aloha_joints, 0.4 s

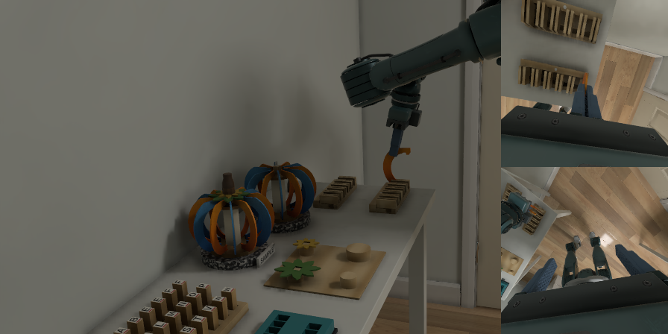R joints 113 29 -81 111 -64 100 -94, 345 -72 406, 0 0 -100, 0 -100 0, 110. L joints 65 34 -80 97 57 -90 99, 488 156 109, 17 12 -98, 61 -79 1, 2. Torso joints 464. Base. Camera -688 1134 518, 87 -42 -27, -46 -89 -8
[1.131, 0.595, -1.396, 1.701, 0.992, -1.565, 1.736, 0.02, 1.969, 0.513, -1.418, 1.944, -1.114, 1.754, -1.640, 1.00, 0.464, 0.000, 0.000, 0.000]

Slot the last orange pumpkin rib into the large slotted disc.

[1.167, 0.604, -1.366, 1.734, 1.029, -1.619, 1.736, 0.00, 1.969, 0.514, -1.418, 1.945, -1.113, 1.754, -1.639, 1.00, 0.464, 0.000, 0.000, 0.000]
